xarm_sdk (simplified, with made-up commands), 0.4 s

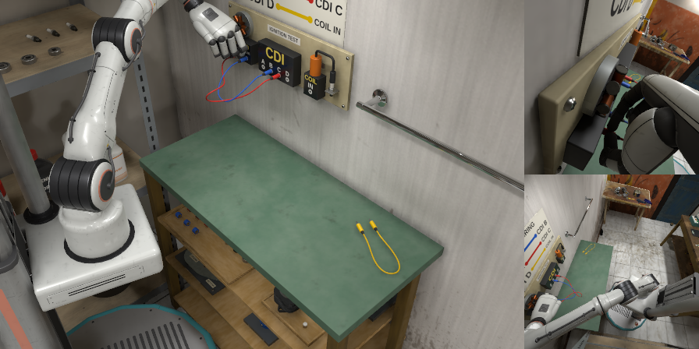R 608 441 284, 27 2 -96, 30 -95 7, 0, tips 24 53 155, 28 78 158, 9 64 89, -14 61 80, -31 59 73. Base. Camera 67 -999 1049, 31 71 -63, 91 -41 -2
arm.set_servo_cartesian([607.9, 440.8, 284.4, 176.1, -15.4, 18.2])
arm.set_gripper_position(0)
arm.move_thumb(24.4, 53.2, 155.4)
arm.move_index(27.6, 77.9, 157.6)
arm.move_middle(9.4, 63.7, 89.4)
arm.move_ring(-14.4, 61.4, 79.9)
arm.move_little(-31.3, 59.4, 72.7)
base.move(0.0, 0.0, 0.0)

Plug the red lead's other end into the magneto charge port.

arm.set_servo_cartesian([609.1, 441.2, 284.4, 176.0, -15.4, 18.3])
arm.move_thumb(23.5, 50.8, 155.5)
arm.move_index(26.2, 81.3, 157.9)
arm.move_middle(9.4, 63.7, 89.6)
arm.move_ring(-14.9, 61.1, 80.1)
arm.move_little(-30.3, 59.1, 73.3)
base.move(0.4, 0.3, 0.0)
